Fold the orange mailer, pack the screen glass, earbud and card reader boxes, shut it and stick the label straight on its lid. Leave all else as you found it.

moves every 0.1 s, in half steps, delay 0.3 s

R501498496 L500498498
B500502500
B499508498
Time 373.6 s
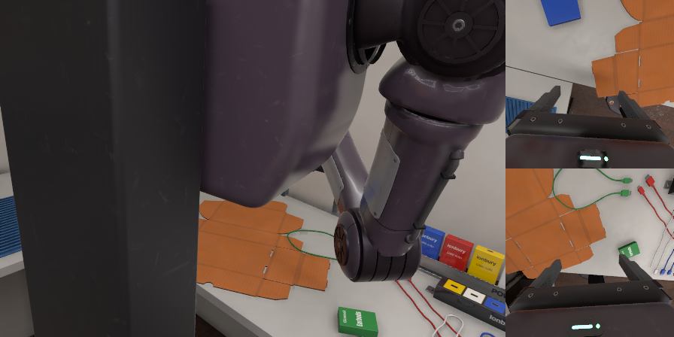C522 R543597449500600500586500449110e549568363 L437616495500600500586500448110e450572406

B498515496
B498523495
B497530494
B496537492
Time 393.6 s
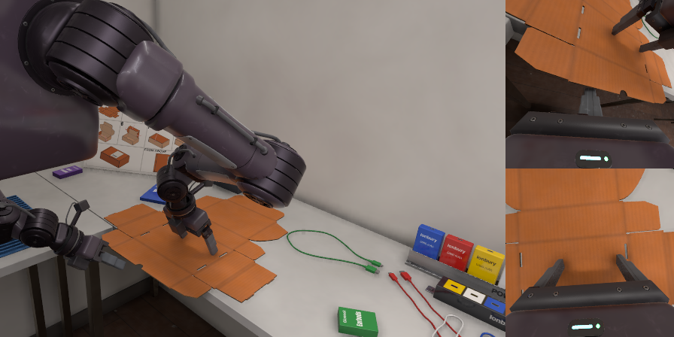C522 R481646478526591533578500438100e516562401 L437654461568564537571458444000e335577474

L499442506498500498500e485480523
L503440513499500496500
L510442521499500496500
L516446528497500495500
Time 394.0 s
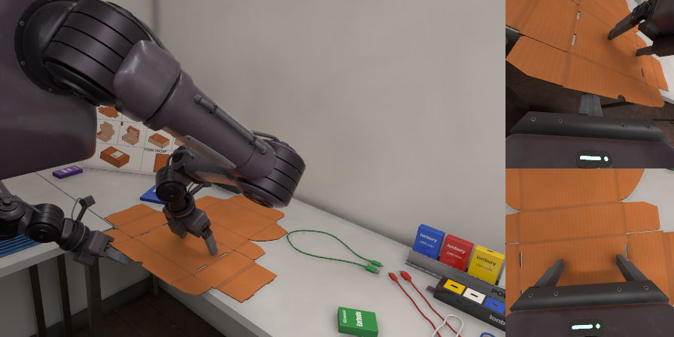C522 R481646478527590534578500438100e516562401 L440650462568564536571457444000e336577475

L523456538
L526466542497500495500
L530476549497498493500
R499522494 L532490552
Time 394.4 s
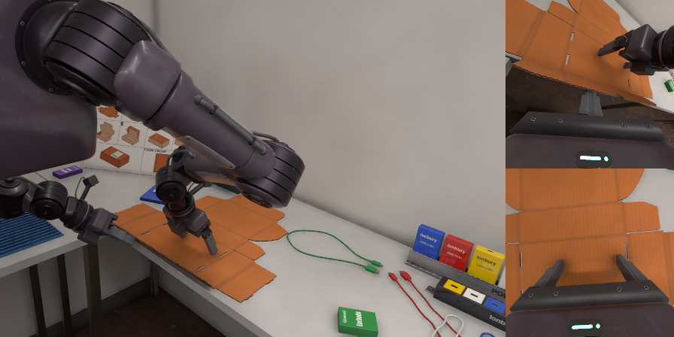C522 R481646478527590534577500437100e516562401 L443638468569563534569454444000e333571481

L532510552499500496500
L528516549497500497500e513492525
L503480535495504505500e494466536
L481442531495506515540
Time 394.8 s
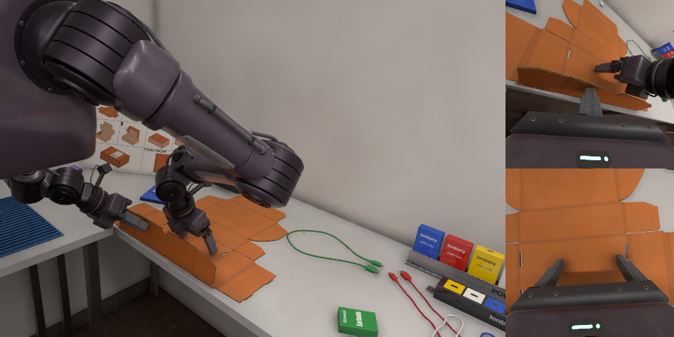C522 R481646478528590534577500436100e516562401 L448635476571562534568451446000e334569485

L483450550495508522540
L496478577497508522540
L503496593497506524540
L504502597497506524540
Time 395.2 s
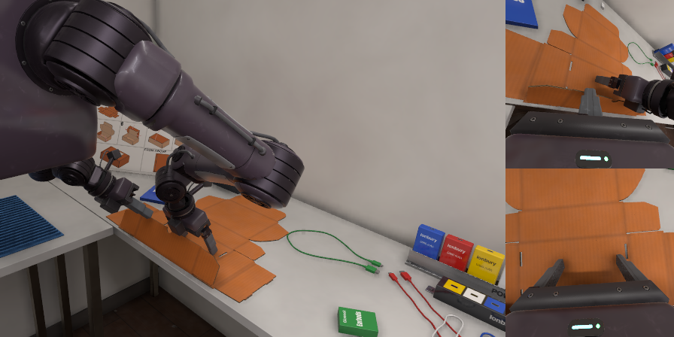C522 R481646478528590534577500436100e516562401 L448628486567569528570455444000e332558495

L506504595499506524532
L511506592499506524500
L522514587496506526500e567516531
L534522579494504527500e589524531
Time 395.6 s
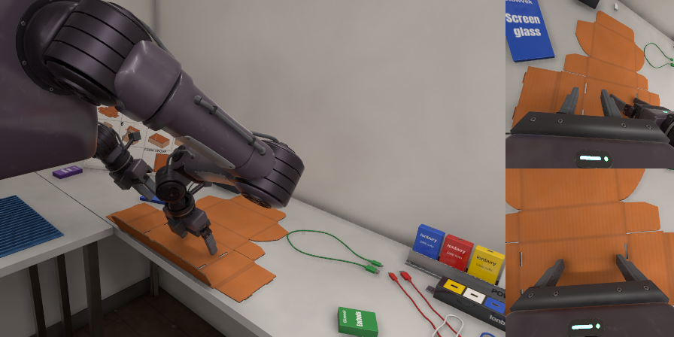C522 R481646478528590533577500436100e516562401 L449628508555580524574467442057e336553502

L549528568492504527500e611530526
L559534560490504527500e626526521
L562536552490506528500e638514515
L561536550492504527500e643500508
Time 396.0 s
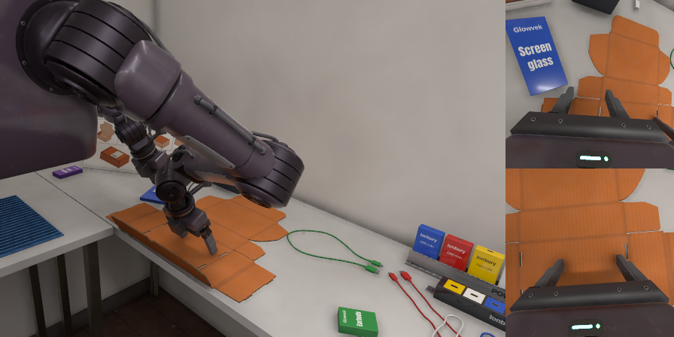C522 R481646478528590533577500436100e516562401 L455631524542589521577478440060e348557507

L552530544493502523500
L543526538494502519500
L536524532494502517500
L522514521497500512500
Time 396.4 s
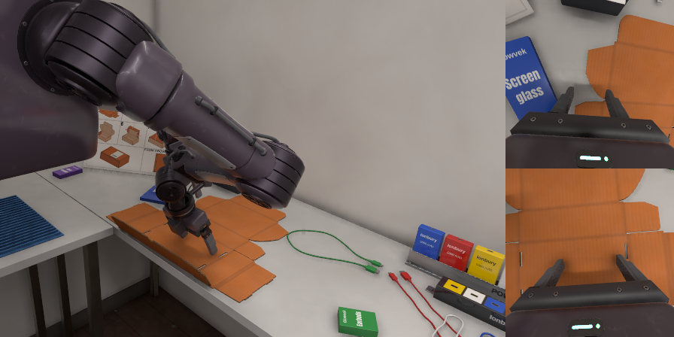C522 R481646478528590533577500436100e516562401 L469639536524596513578489439060e377560510

hold
hold
hold
hold
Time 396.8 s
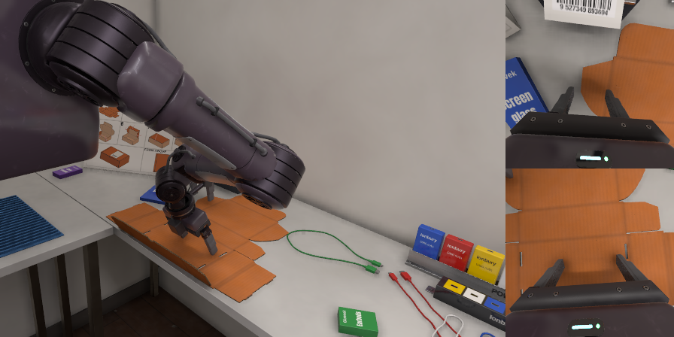C522 R481646478528590533577500436100e515563401 L476643542513599509578495438060e400555507

hold
hold
L500500500
hold
L500500500
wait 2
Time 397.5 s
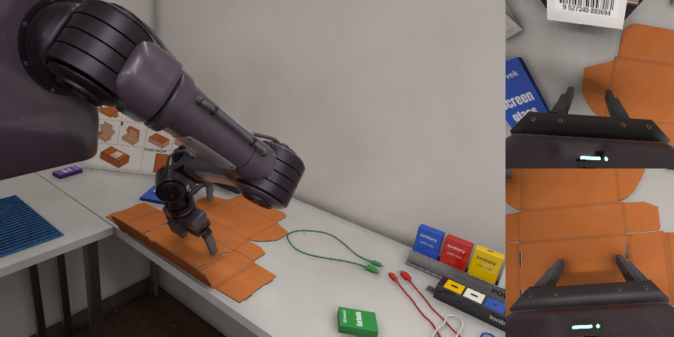C522 R481646478528590534577500436100e516562401 L476643542514599509578495438060e400555507

L511510498498504502500
L519518496496508501500
L518516494
L510512494
L506506493
L504502493
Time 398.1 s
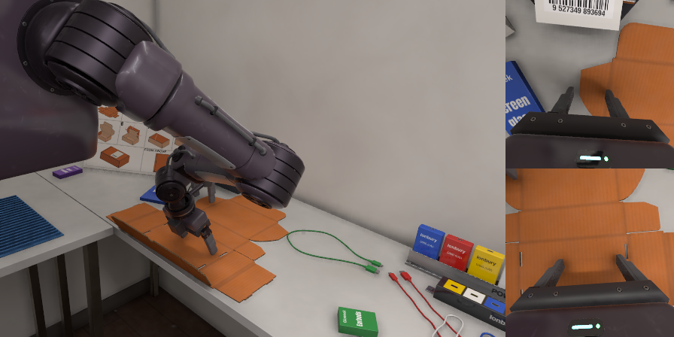C522 R481646478528590534577500436100e516562401 L478645542513599507576494436060e405555505

L506502491
L508502491
L506498493
L506494493
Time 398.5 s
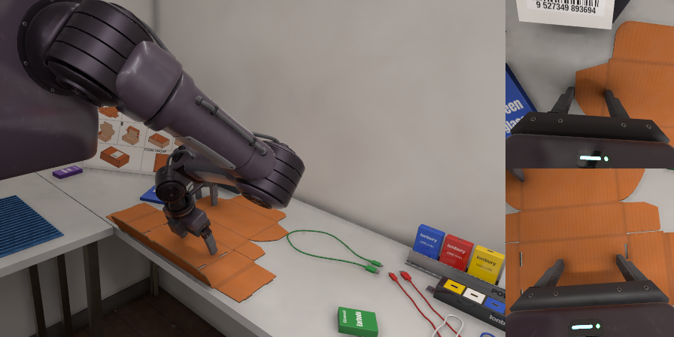C522 R481646478528590534577500436100e516562401 L480647541513599507576495435060e407555504

L506488493
L506484493497500497500
L508480491495500495500
L508476490495500495500
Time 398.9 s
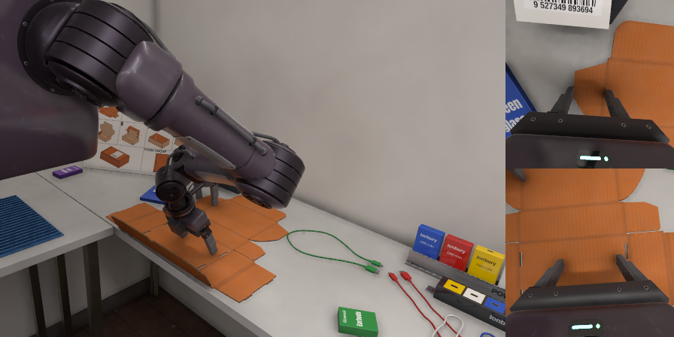C522 R481646478528590534577500436100e516562401 L480646541513599508576495436061e407554504

L511474488495500495500
L515474487495502495500
L518474483495502493500
L520474482
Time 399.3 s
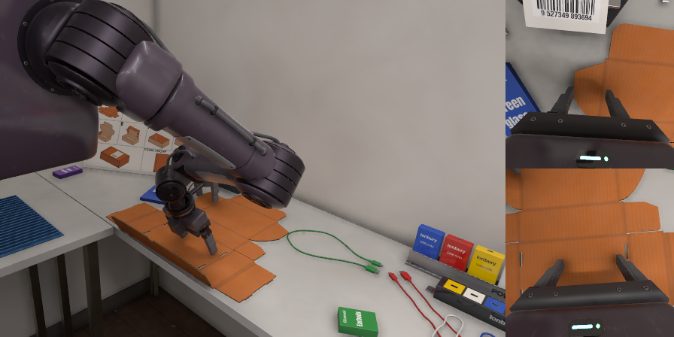C522 R481646478528590534577500436100e516562400 L480643540514599506576493436061e405554505

L521478480495500495500
L521482480495500495500
L516486483495500495500
L510490490493500492500
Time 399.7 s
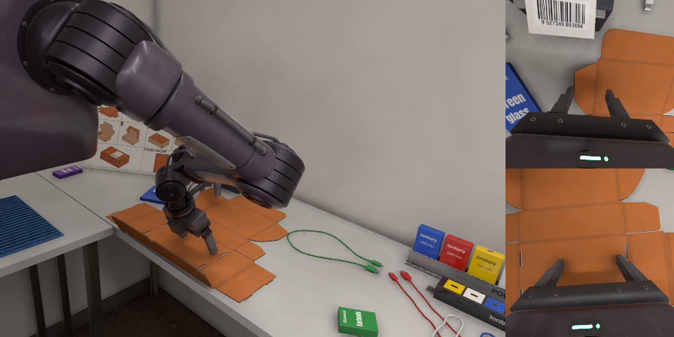C522 R481646478528590534577500436100e516562400 L483636538517598503576489435061e404553507

L493492503490500488500
L479490514485500483500
L468500526482500480500
L465512529480500477500
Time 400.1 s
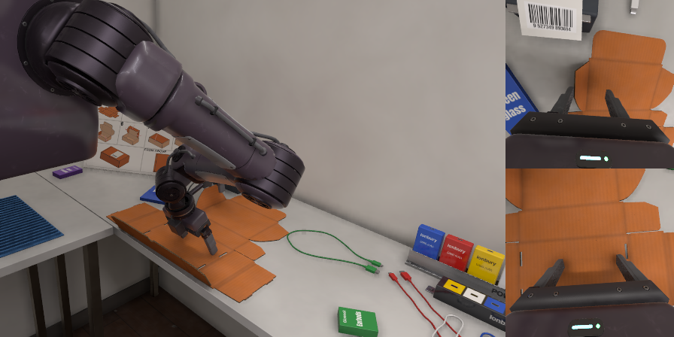C522 R481646478528590534577500436100e516562401 L485633536520598501575485436060e404553507

L468528524481500475500
L478534516481498475500
L488532508483498476500
L498524502486498479500
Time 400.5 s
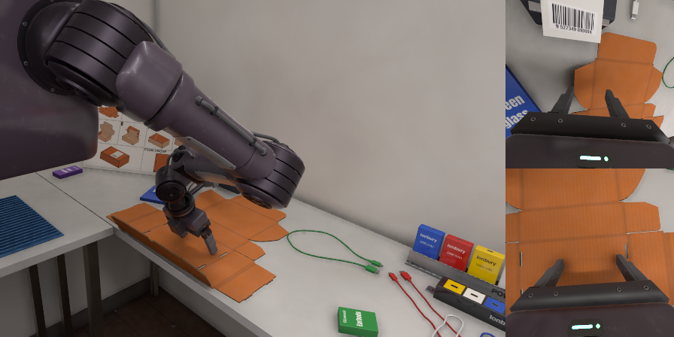C522 R481646478528590534577500436100e516562400 L479634541534593488572466439060e395555510

L500514500493498486500
L500504498
hold
hold
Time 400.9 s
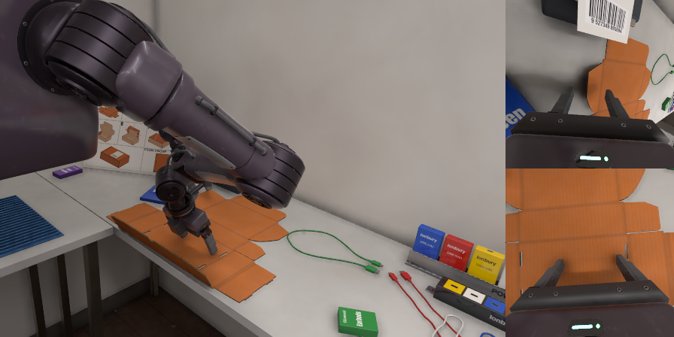C522 R481646478528590534577500436100e516562400 L476641544551583477564446446060e395556509

hold
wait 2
L501498494
hold
L498500498
